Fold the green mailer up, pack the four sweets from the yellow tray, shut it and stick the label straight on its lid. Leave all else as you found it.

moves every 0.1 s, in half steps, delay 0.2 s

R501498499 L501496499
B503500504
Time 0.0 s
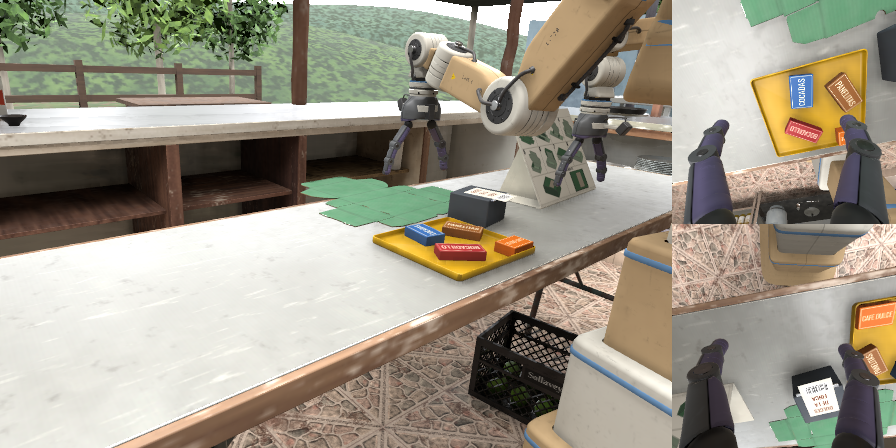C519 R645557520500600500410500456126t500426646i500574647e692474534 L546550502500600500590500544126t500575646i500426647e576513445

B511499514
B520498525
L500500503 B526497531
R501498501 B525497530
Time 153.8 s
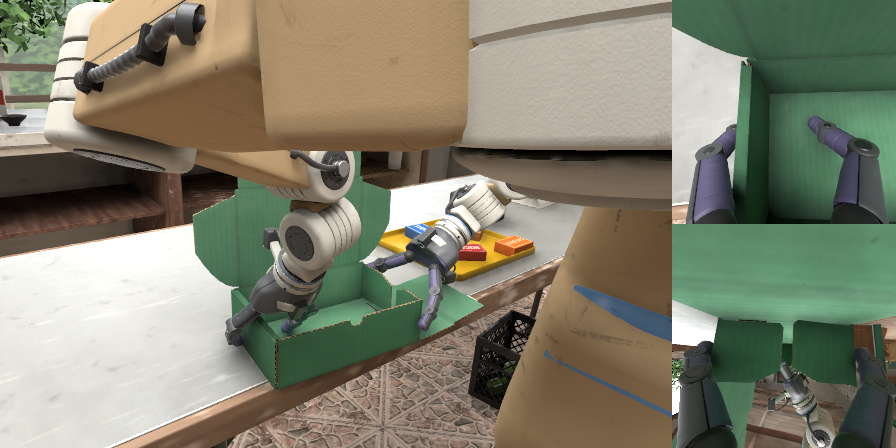C519 R523587416430555454556500417126t500414639i500588638e619516435 L479590396467583546584503555057t500536645i500462647e469506330

hold
Lt500505501
Rt500500499
hold
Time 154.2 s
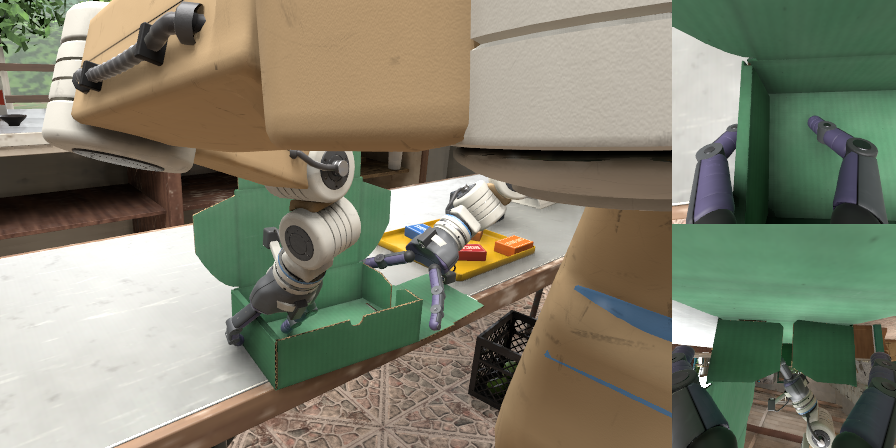C519 R523587416430555454555500417126t500399627i500602629e619516435 L479590396467583546584503555057t500536646i500463647e469506330

Lt500505501
R503496500
R514492509
R528488517 Lt500506501
R537480523
R539474523
R544464524
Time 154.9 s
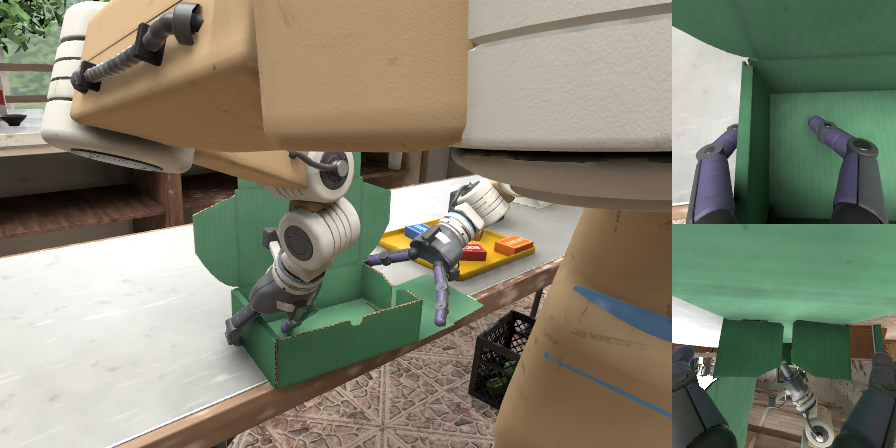C519 R526586418430555454555500417126t500399626i500602628e622515436 L479590396467583546584503554057t500537646i500463647e469506330

R545452523
R546440524 Lt500506501
R546438524500502500500
R530456516
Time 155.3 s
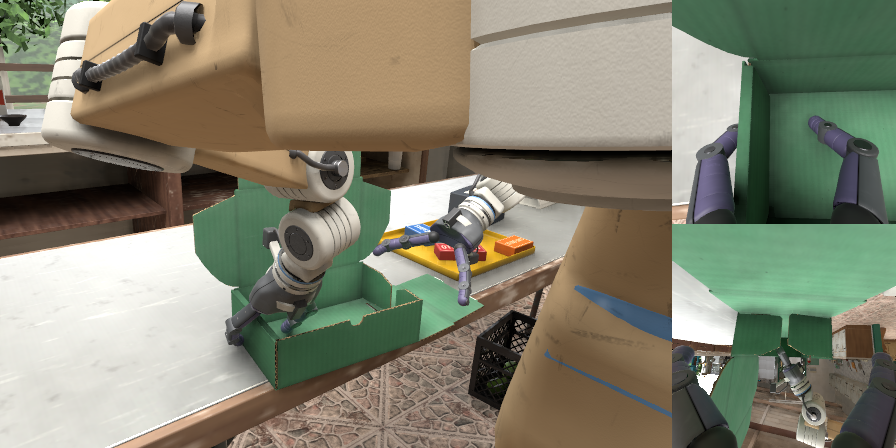C519 R535579423430555454555501417126t500399626i500602628e631509438 L479590396467583546584503554057t500537646i500463647e469506330

hold
hold
R500498497 Lt500507501i500501499
hold
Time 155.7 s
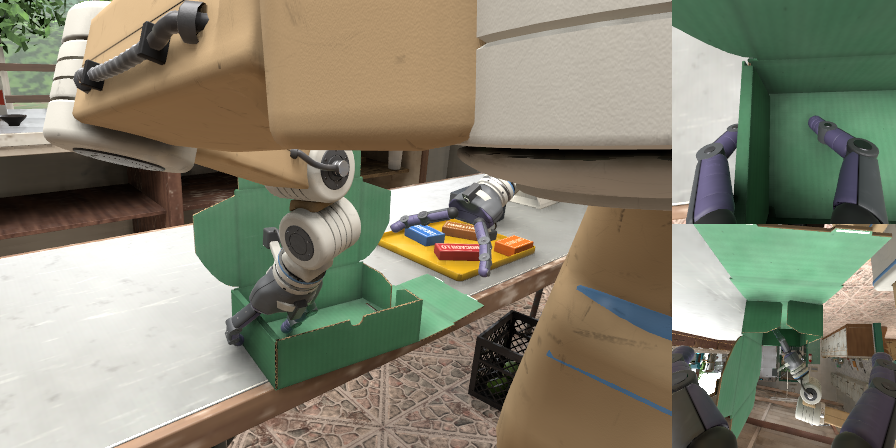C519 R542570427429555455554501416126t500399626i500602628e639504438 L479590396467583546584503555057t500537646i500463647e469506330

Rt500503503i500496503
Rt500511510i500487510
Rt500520516i500478515
Rt500522516i500476515 Li500500501
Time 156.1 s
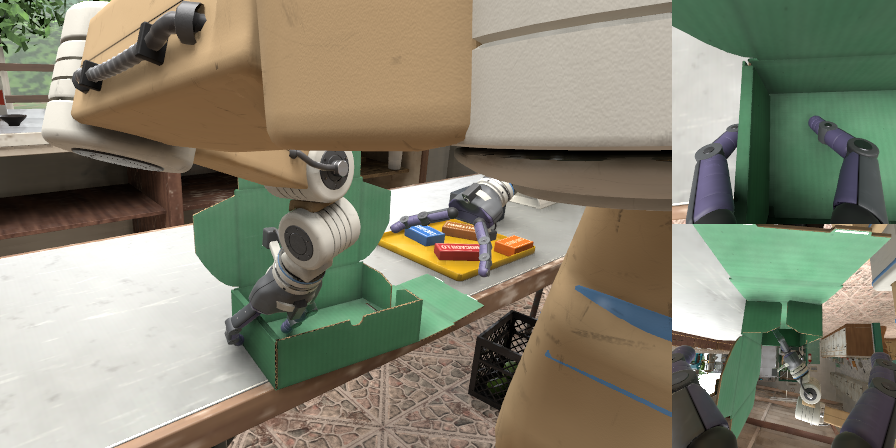C519 R542570427430555455554500416126t500401628i500600630e639504438 L479590396467583546584503555057t500537646i500463646e469506330

Rt500516510
Lt500507501
hold
hold
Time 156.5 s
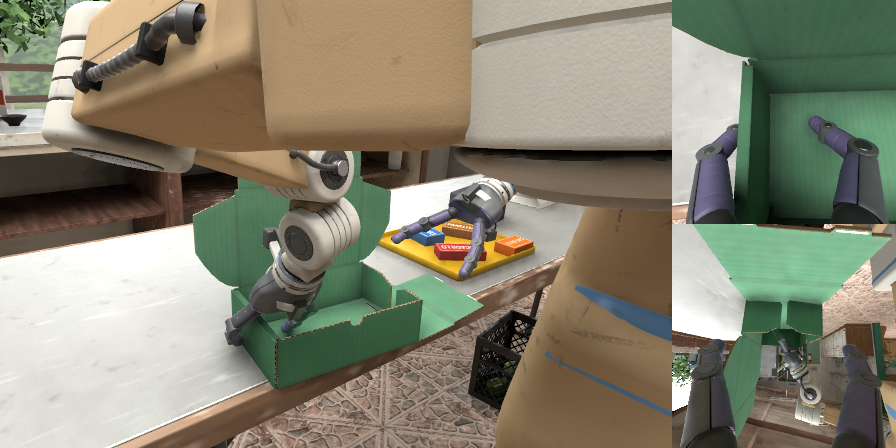C519 R542570427430555455554500416126t500424646i500577646e639504438 L479590396467583546584503555058t500537646i500463647e469506330

R513494499490526476500t500505500i500493500
R528492500481552452500t500512500i500487500
R541492499472564446500e531468497
R547494493465564450500t500509499i500490499
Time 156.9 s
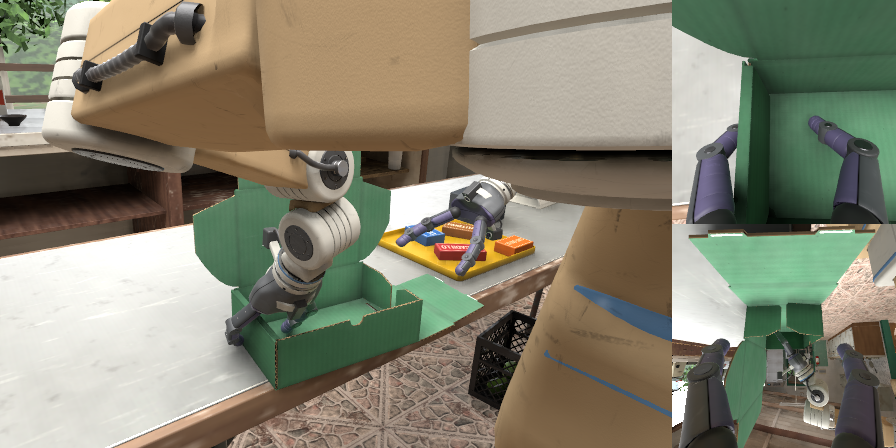C519 R542570427430558457549495413126t500427646i500573647e640503438 L479590396467583546584503554057t500537646i500463647e469505330

R560498486452566454500t500506500i500489500
R572506479442568458500t500506500i500488500
R572520471442558464500t500506500i500488500
R565536467448544470500t500507500i500488500
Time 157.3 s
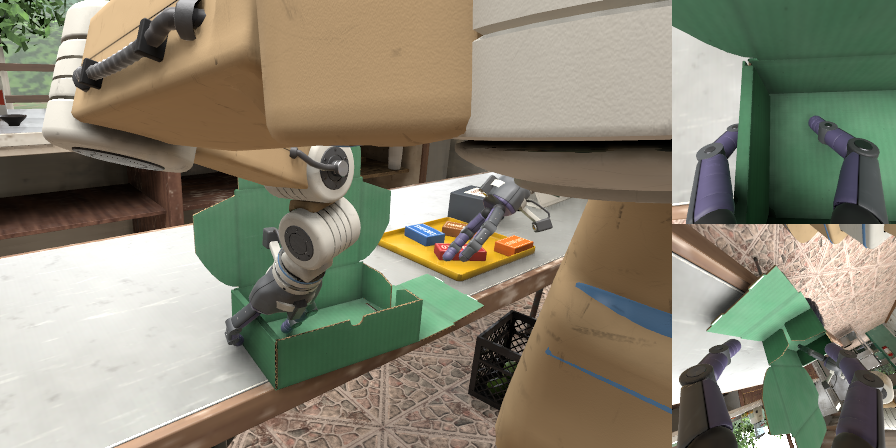C519 R555570426439574471490457410097t500441646i500555647e648498436 L479590396467583546584503555058t500537646i500463647e469505330

R538558476468524481500t500507500i500488500
R510570490t500508500i500495500
R494566494t500508500i500495500
R490554496t500508500i500497500
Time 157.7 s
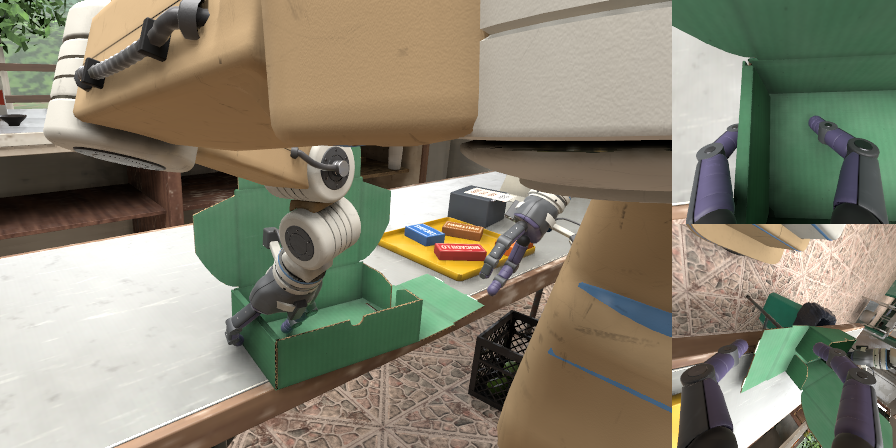C519 R566580421443575465458437434075t500450646i500541647e655501434 L479590396467583546584503555058t500537646i500463647e469505330

R483534489t500508500i500497500
R478514483t500500499i500493500e477510505
R482502487t500507499i500484497e483500506
Rt500505499i500494499
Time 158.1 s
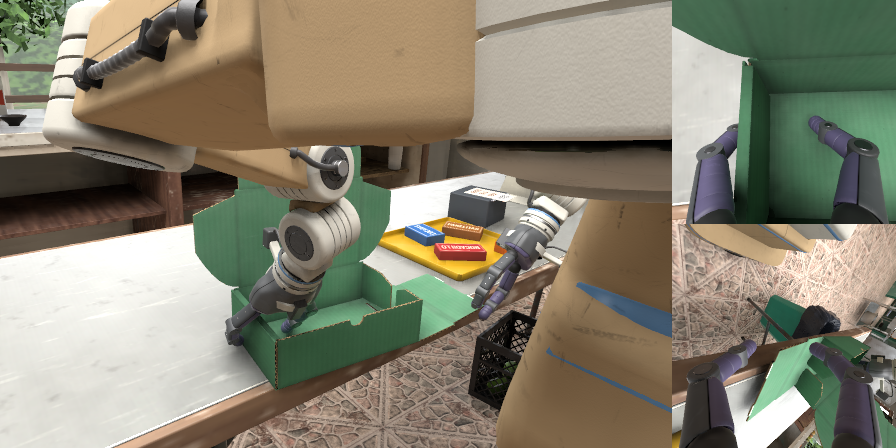C519 R563590420443574465459437434061t500460646i500538647e650507434 L479590396467583546584503555058t500537646i500463647e469505330

Rt500503500i500505500
R501498499
Ri500507501 Lt500506502
R497498497
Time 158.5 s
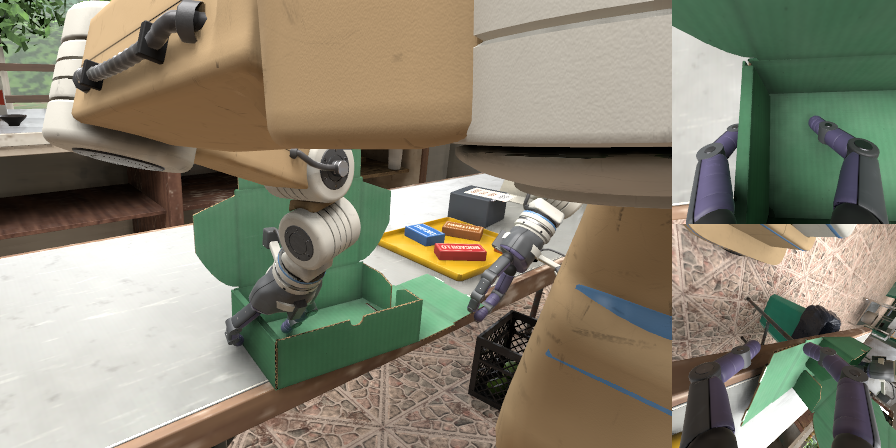C519 R562590419443575465459438434052t500464645i500532646e648507435 L479590396467583546584503555058t500537646i500463647e469505330

R487492490
R478488483 Lt500506501
R483482483507490504500
R496476487515478510500
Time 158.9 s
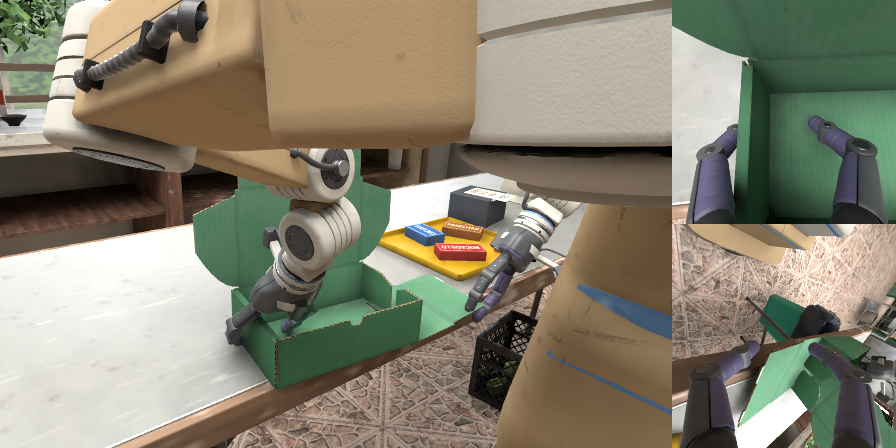C519 R560590418443575465459438434057t500463646i500537647e648508435 L479590396467583546584503555057t500537646i500463647e469505330

R506470489531462517500
R507464490544450524500
R503462494552440527500
R496464501555438527500t500499500 Lt500506500
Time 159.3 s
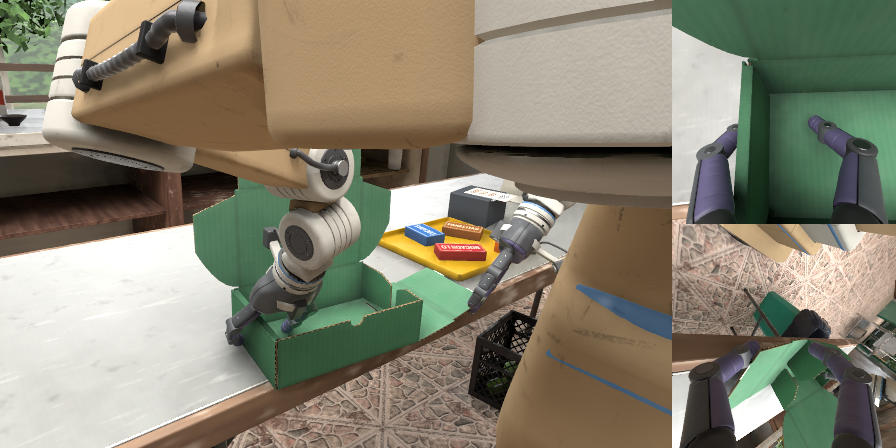C519 R559585415443575466479447418057t500463646i500537647e647506436 L479590396467583546584503554057t500537646i500463647e469505330

R484464507558440527500
R474466514559446526500t500499501e491476506
R464468518559452523500 Lt500506501
R459470521558456519500
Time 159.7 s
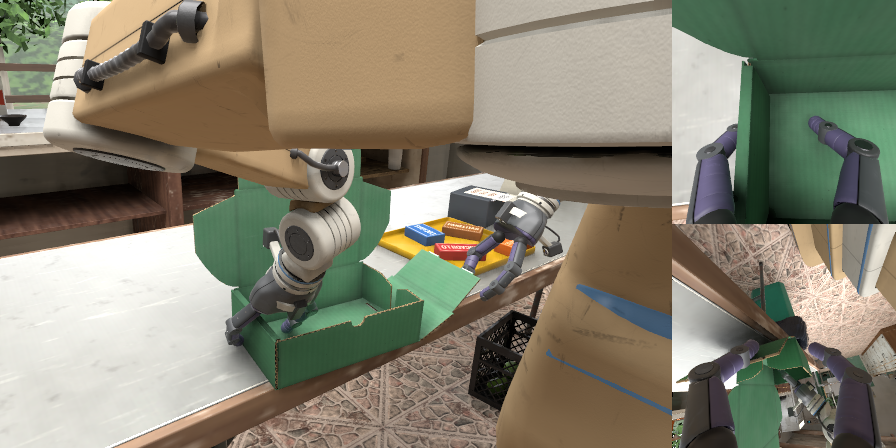C519 R558578417442577472525485405058t500462646i500537647e649501436 L479590396467583546584503555057t500537645i500463647e469506330

R472480514538474510500
R487490504516490504500
R499496499
hold
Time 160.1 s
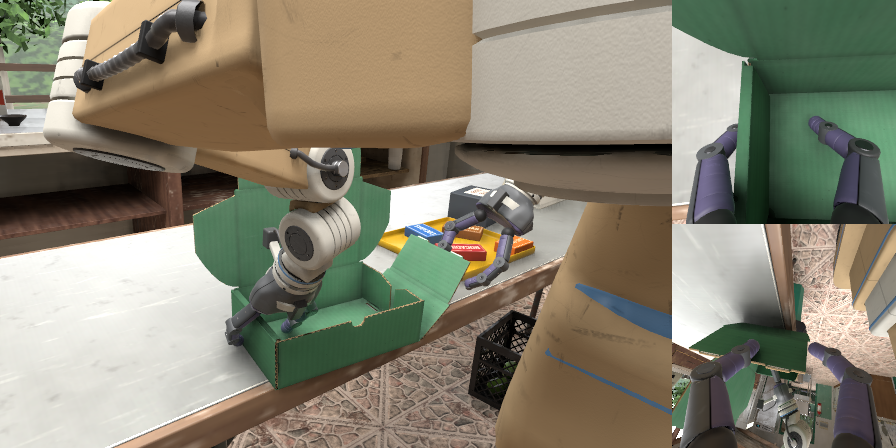C519 R551573421440578483549519415058t500463647i500537647e645498437 L479590396467583546584503555058t500537645i500463647e469506330

Rt500499499 Lt500506502
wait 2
R497498497
Lt500506501
hold
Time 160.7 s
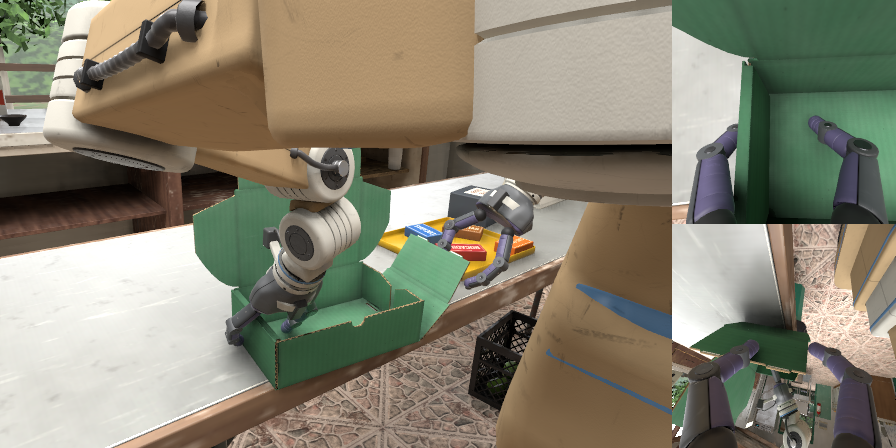C519 R551573421439578483548519415058t500462646i500537647e645498437 L479590396467583546584503555057t500537646i500463647e469505330

hold
R476488507534480506500t500500501
R452480517566458511500
R436476518581448508500
R436482512581450502500e421480511
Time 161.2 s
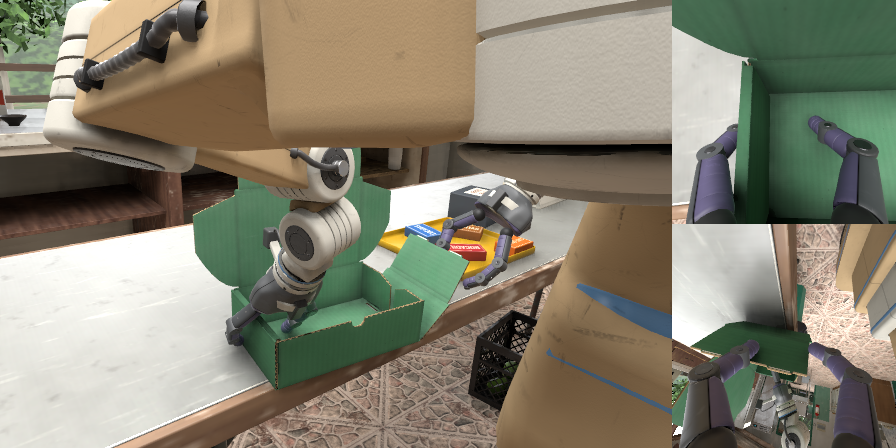C519 R550573422439578486552526419058t500463646i500537647e643498438 L479590396467583546584503555057t500537646i500463647e469505330

R432484505582450498500e402478503
R431488498583450494500t500498500e390478496
R431494492581454491500e383484486
R435502488576460489500e381492476
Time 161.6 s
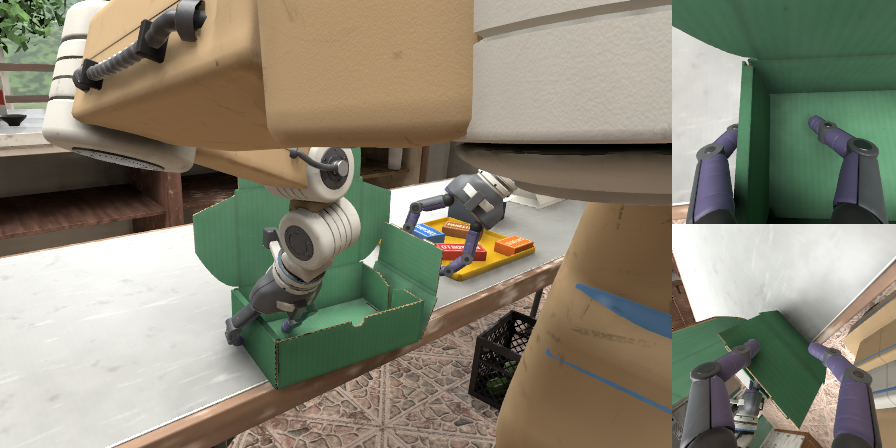C519 R536569426438578509573561470057t500463646i500537647e627494440 L479590396467583546584503555057t500537646i500463647e469505330

R442510487571464486500e384498468
R451518487560470484500e394502458
R462526487547476479500t500497500 Lt500505501
R475532488534484478500
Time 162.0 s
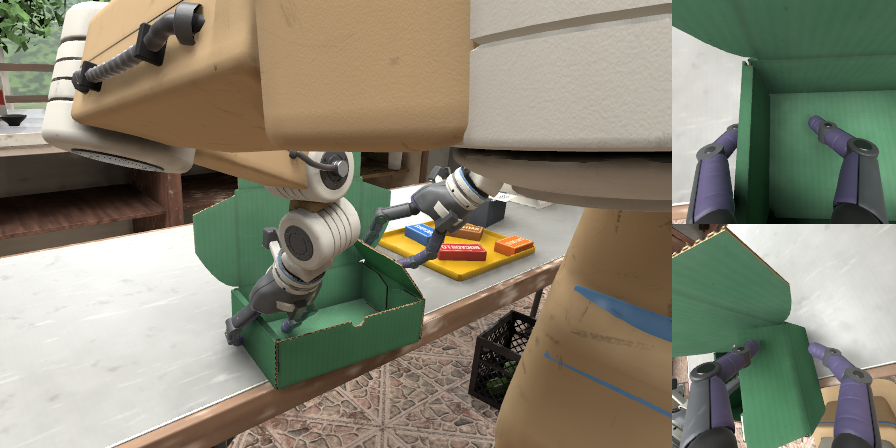C519 R524569425438573529579558521057t500464646i500537647e604492436 L479590396467583546584503555058t500537646i500463647e469506330

R485536490523492480500
R492538491513498485500
R497524494507500490500
hold
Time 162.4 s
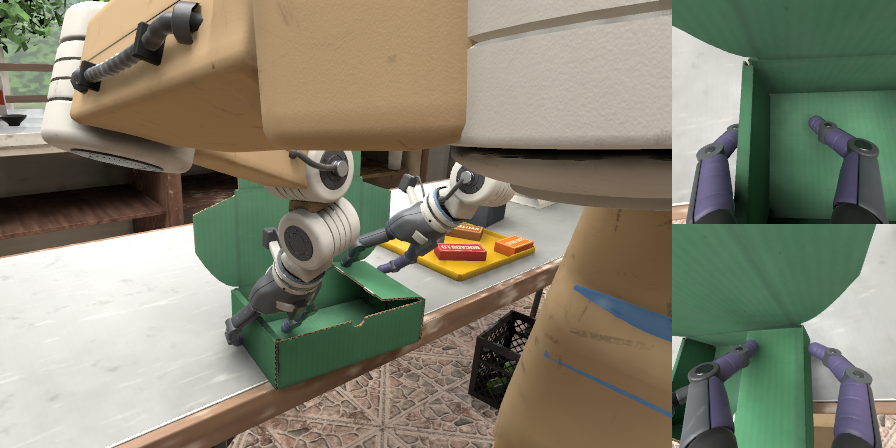C519 R516576423444571542580534550059t500462646i500537647e587494428 L479590396467583546584503555058t500537646i500463647e469505330

hold
Rt500501500
R501500499t500504500i500495500
R500506500504502496500t500505500 Lt500504501
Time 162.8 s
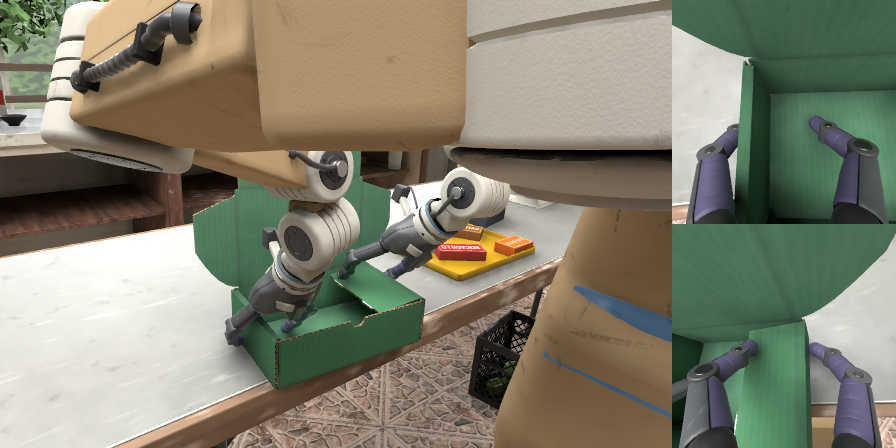C519 R516579423447572544581529551060t500461646i500537647e584495425 L479590396467583546584503555058t500537646i500463647e469506330

R500512500509502492500t500505500i500495500
R500512500511502489500t500505500i500501500
R500510500513500487500t500505500i500501500
R501510501513500487500t500505499i500490498
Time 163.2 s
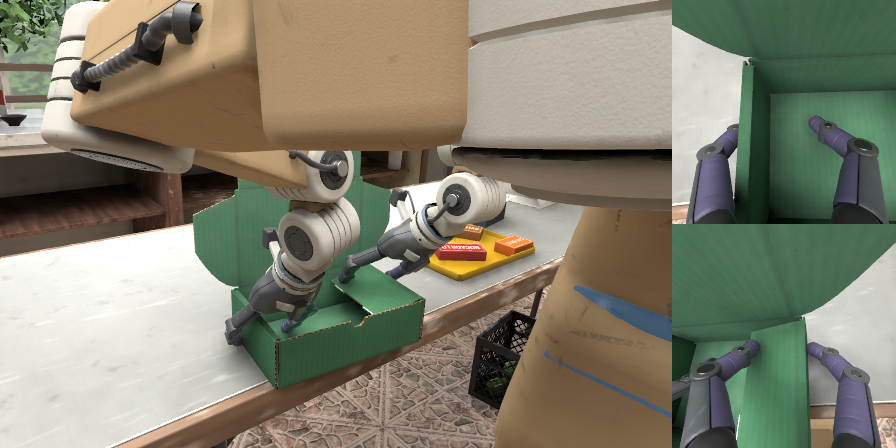C519 R516581423450572547583524551054t500464646i500534647e581497423 L479590396467583546584503555058t500537646i500463647e469506330

R504510504513502487500t500504499
R506508506510502490500t500505499i500490499
R504506504507500493500t500507499
R506506503506500494500t500508499i500493499
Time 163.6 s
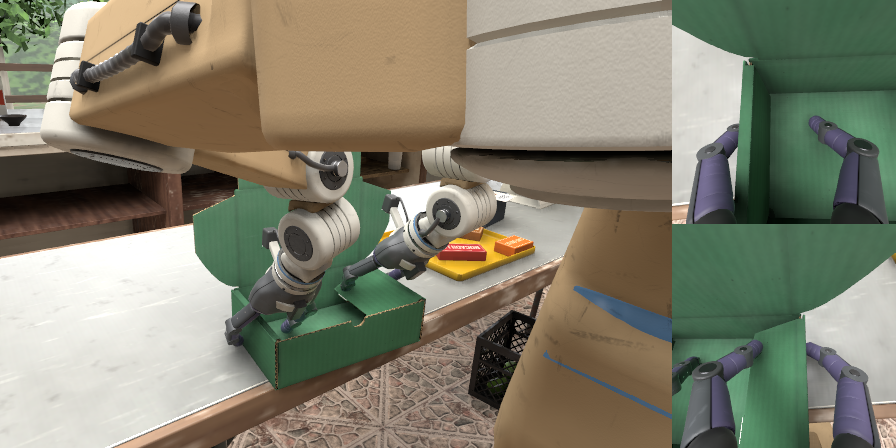C519 R516583423456572554584512552046t500467646i500530646e576499418 L479590396467583546584503555058t500537646i500463647e469506330

R507506504507502496500t500509499i500492499
R507504504506502497500t500510498i500490498 Lt500503501
R506502506506500497500t500510498i500490498
R506502506504500499500t500511497i500489497
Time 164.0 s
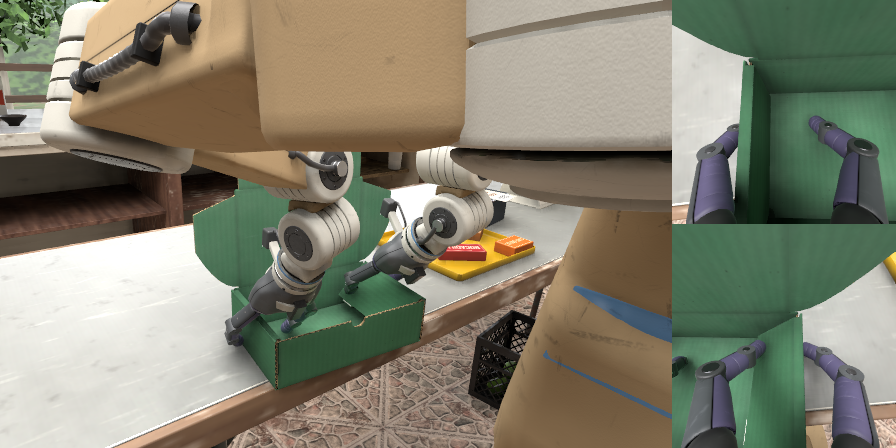C519 R517585424459571557585507552037t500471645i500525645e574500416 L479590396467583546584503555058t500537646i500463647e469506330

R507502504504500501500t500511497i500488497
R507500504t500511497i500488497
R507498504501500501500t500507499i500492499
R506498503503500503500t500507499i500493499
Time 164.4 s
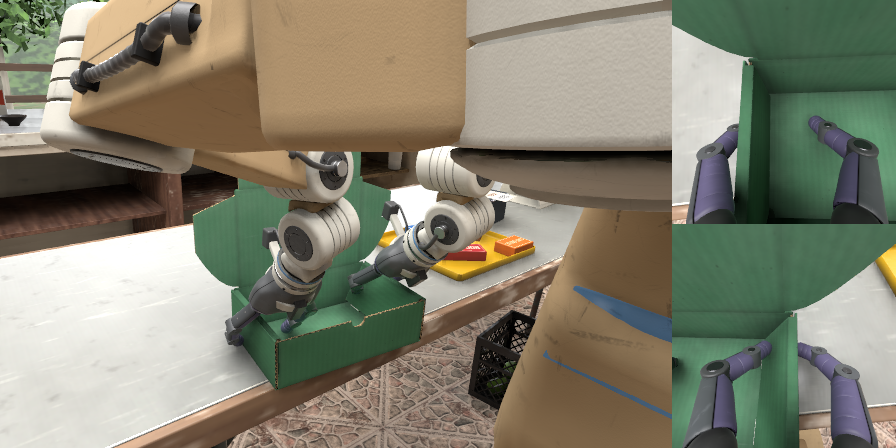C519 R518585426459570559585505553023t500479644i500518644e573501415 L479590396467583546584503555057t500537646i500463647e469506330

R506498503i500493499
R504498504503500503500t500508498i500493499
Rt500509497i500492498
R503498503t500512496i500489497 Lt500503500
